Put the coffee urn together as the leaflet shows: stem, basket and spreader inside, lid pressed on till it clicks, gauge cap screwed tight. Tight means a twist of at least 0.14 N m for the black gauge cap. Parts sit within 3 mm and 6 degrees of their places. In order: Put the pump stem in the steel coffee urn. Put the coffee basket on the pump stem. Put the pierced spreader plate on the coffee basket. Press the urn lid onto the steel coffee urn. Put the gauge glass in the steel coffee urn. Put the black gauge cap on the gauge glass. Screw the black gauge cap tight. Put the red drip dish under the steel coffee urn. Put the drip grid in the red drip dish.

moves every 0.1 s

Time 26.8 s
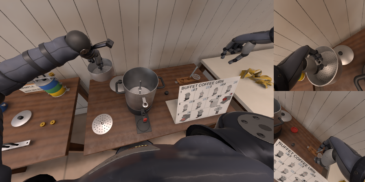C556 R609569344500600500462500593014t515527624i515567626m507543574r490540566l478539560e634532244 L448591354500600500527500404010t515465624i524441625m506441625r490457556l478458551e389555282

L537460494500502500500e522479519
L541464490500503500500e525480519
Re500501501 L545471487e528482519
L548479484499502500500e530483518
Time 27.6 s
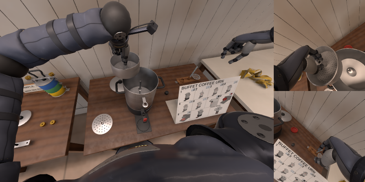C556 R609569344500600500462500593014t515527624i515567626m507543574r490540566l478539560e634532245 L489572341499600500519500402010t515465624i524441625m506441625r490457556l478458551e414538297

L547511481e535484509
L542520483500502499500e532498509
L531525488499502499500
L516525494
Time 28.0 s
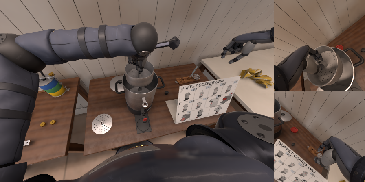C556 R609569344500600500462499593014t515527624i515567626m507543574r490540566l478539560e633532245 L505581335500600500517500401010t515465624i524441625m506441625r490457556l478458551e427536301

R499499500 L505518498
L500509499
L500501499
hold
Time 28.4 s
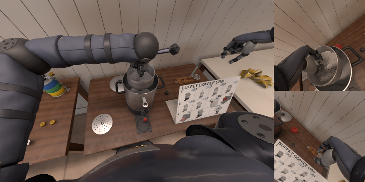C556 R609569344500600500462500593014t515527624i515567626m507543574r490540566l478539560e634532245 L506584335500600500517500401010t515465624i524441625m506441625r490457556l478458551e429539301

hold
L500502499501501500500
L499505497502501500500
L499508497502500500500
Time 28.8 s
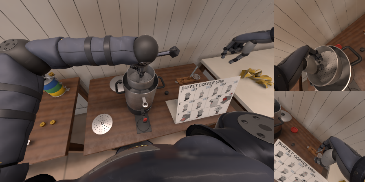C556 R609569344500600500462500593014t515527624i515567626m507543574r490540566l478539560e634532245 L506586334500600501516501401010t515465624i524441625m506441625r490457556l478458551e429539301

L500510499
L500514500
L500519500
L500527500
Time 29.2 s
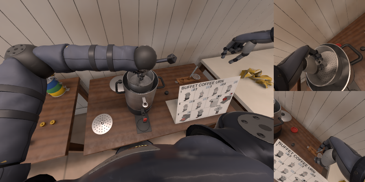C556 R609569344500600500462499593014t515527624i515567626m507543574r490540566l478539560e633532245 L506591334500600502516502401010t515465624i524441625m506441625r490457556l478458551e429543302

L500532499
L499530500e502514501
L500524500e502510501
Re500501501 L500518500e501508500
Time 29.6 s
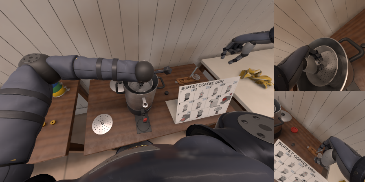C556 R609570344500600500462500593014t515527624i515567626m507543574r490540566l478539560e634532244 L506606334500600502516502401010t515465624i524441625m506441625r490457556l478458551e429550302

L500512499
L499506499
L500501500
Lt502485495m499508496
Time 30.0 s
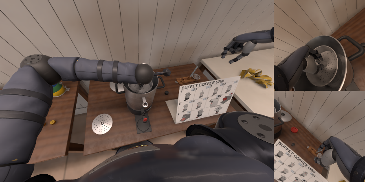C556 R609569344500600500462499593014t515527624i515567626m507543574r490540566l478539560e634532245 L506607334500600502516502401010t515466624i524441625m506441625r490457556l478458551e429551302

hold
Lt501488497i499507498m500506498
Lt500496499i500502499m501502499
Lt500501500i500499500m501499500
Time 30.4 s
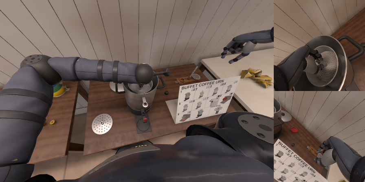C556 R609569344500600500462499593014t515527624i515567626m507543574r490540566l478539560e634532245 L506607334500600502516502401011t515467624i524441625m507440625r490457556l478458551e429551302

Lt500502500i500497500m500498500
Lt500503500i500497500m500497500
Lt500504500i500496500m500496500
Lt500509500i500491500m500490500r500502504l500502504
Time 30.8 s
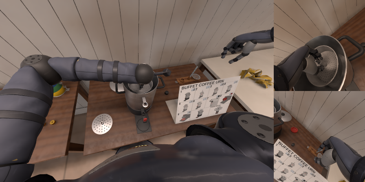C556 R609569344500600500462500593014t515527624i515567626m507543574r490540566l478539560e634532245 L506607334500600502516502401020t515471624i524436625m507436625r490457556l478458551e429551302

Ll500501503
Li500494500r500502507l500502506
Lr500500504
Lr500500504l500500503
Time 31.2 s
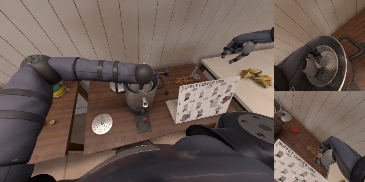C556 R609569344500600500462500593014t515527624i515567626m507543574r490540566l478539560e634532245 L506607334500600502516502401034t515477624i524429625m507429625r490459563l478461557e429551302

Ll501500502
Lr500500502
hold
Lr500501501l500500501
Lr500501501
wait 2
L499488500
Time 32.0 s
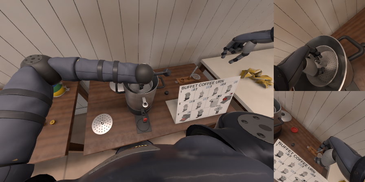C556 R609569344500600500462500593014t515527624i515567626m507543574r490540566l478539560e634532245 L506607334500600502516502401034t515478624i524429625m507429625r490460566l479461559e429551302

L499475500
L499461500
L496454499t500504500i500496500m500496500e495473497
L482457497t500505500i500495500m500495500
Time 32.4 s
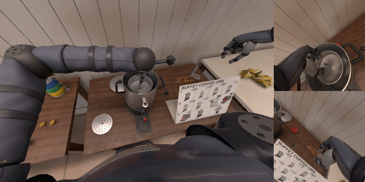C556 R609569344500600500462500593014t515527624i515567626m507543574r490540566l478539560e633532245 L504590334500600502516502401038t515479624i524426625m507426625r490460566l479461559e428543302

L467466495
L455480493
L448494493
L446505492
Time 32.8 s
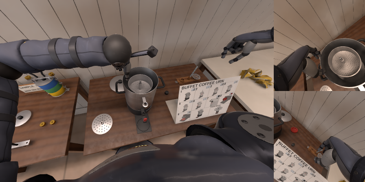C556 R609569344500600500462500593014t515527624i515567626m507543574r490540566l478539560e634532245 L485583331500600502516502401044t514482624i524424625m507424625r490460566l479461559e411539296

L448512492e452508474
L452520492e455511472
L455527493499500501500e461515472
L459534492
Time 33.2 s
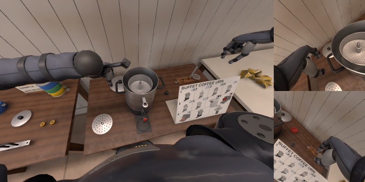C556 R609569344500600500462499593014t515527624i515567626m507543574r490540566l478539560e634532245 L465593328500600501516501401044t514482624i524424625m507424625r490460566l479461559e392545284

L463539493499500500500
L469544493
L475547493
L480549491e487523481
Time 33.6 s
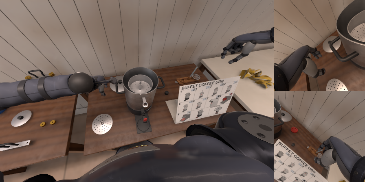C556 R609569344500600500462499593014t515527624i515567626m507543574r490540566l478539560e634532245 L452612325500600501516501401044t514482624i524424625m507424625r490460566l479461559e381556273

L483550489e489522482
L485549485e490524481
L485548480e491525479
L485546474e492522478
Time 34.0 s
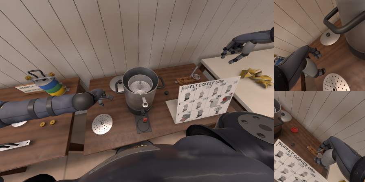C556 R609569344500600500462500593014t515527624i515567626m507543574r490540566l478539560e634532245 L446633317500600500516501401044t514482624i524424625m507424625r490460566l479461559e376565264

L486543470
L486540467
L487539465499500500500
L488539466
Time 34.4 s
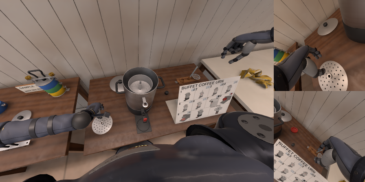C556 R609569344500600500462500593014t515527624i515567626m507543574r490540566l478539560e634532245 L441648305500600500516500401044t514482624i524424625m507424625r490460566l479461559e373574253

L490537470e496514479
L493530477e499511486
L496522485e500509491
L498512493e500505496
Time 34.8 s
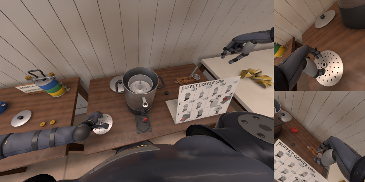C556 R609569344500600500462500593014t515527624i515567626m507543574r490540566l478539560e634532245 L438662295500600500516500401044t514482624i524424625m507424625r490460566l479461559e372579246

L499504498
L500500500
hold
L500501500t501494500i500504500m500504500
L500507500i500505500m500505500
L500513500t500494500i500505500
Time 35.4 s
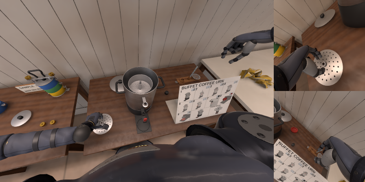C556 R609569344500600500462500593014t515527624i515567626m507543574r490540566l478539560e634532245 L437663294500600500516500401039t515480624i524426625m507426625r490460566l479461559e372580246

L500515500t500499500i500501500m499500500
L500513500t500495499i499503500m500502500r500500499l500500499
L500508500t500499500i500502500m500503500r499500500l501500500
Lt500496499i500503499
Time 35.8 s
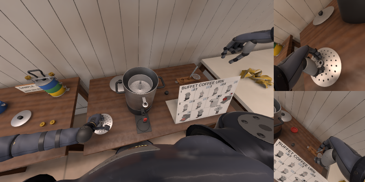C556 R609569344500600500462500593014t515527624i515567626m507543574r490540566l478539560e634532245 L437669294500600500516500401029t515474624i523430625m506430625r490460565l479461559e373583246

Lt500502500i500501500r500500501l500500501
Lt500498500i500504500m500503500
Lm500504500
Lt500497500i500504500m500504500
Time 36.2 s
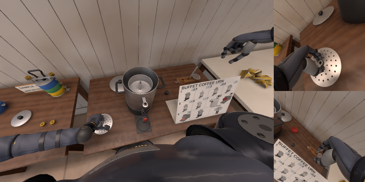C556 R609569344500600500462500593014t515527624i515567626m507543574r490540566l478539560e634532245 L437669294500600500516500401023t515473624i524435625m506434625r490460566l479461560e373583246

Lt500497500i500504500m500505500
Lt500497500i500504500m500504500
Lt500497500i500505500m500505500
Lt500501500i500505500m500505500
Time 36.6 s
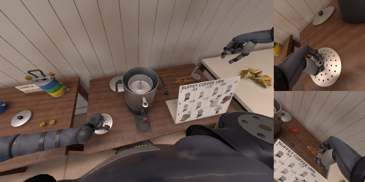C556 R609569344500600500462500593014t515527624i515567626m507543574r490540566l478539560e634532245 L437669294500600500516500401017t515471624i524439626m506439625r490460566l479461560e373583246

Lt500497499i500501499m500501499r500500499
Lt501489497i499503498m500502498r500500498l500500498
Lt502482495i499505498m500504497r500500497l501500497
Li499507498m499507497r500500497
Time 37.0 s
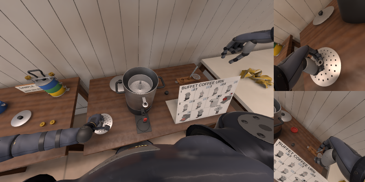C556 R609569344500600500462500593014t515527624i515567626m507543574r490540566l478539560e634532245 L437669294500600500516500401015t516468624i524439625m506438625r490460564l479461558e373583246

Lt501485496i498508498m499508497r500500497l501499497
Lr500500497
Lr500500497l500500498
Li499508497r500500497l500500498
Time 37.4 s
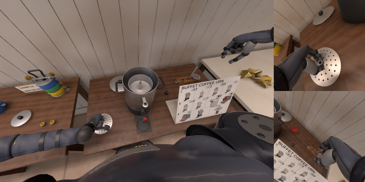C556 R609569344500600500462500593014t515527624i515567626m507543574r490540566l478539560e634532245 L437669294500600500516500401014t516468624i523439625m505439625r490460561l479460555e373583246

L500498500
L500489502r500499497l500499498
L499477507
L499467517500501500500e495480507
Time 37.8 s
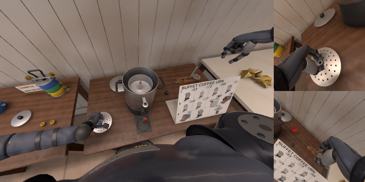C556 R609569344500600500462500593014t515527624i515567626m507543574r490540566l478539560e634532245 L437664296500600500516500401014t515468624i524439625m505439625r490459558l479459553e372581246

L499461527500502500500r500499499l500499498e496475513
L500459535500502500500e498475516
L500460539500502500500e500477517
L499460541500503500500r499499499e502476518
